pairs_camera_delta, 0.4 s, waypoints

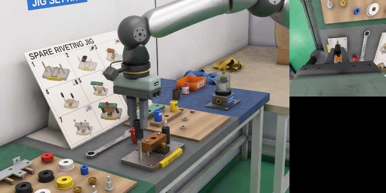R -15 64 1046, 4 95 30, -82 -14 55, 21. Camera 495, -4 -95 -30

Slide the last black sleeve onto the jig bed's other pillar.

position x=+2 y=+33 z=+10 grip=-21
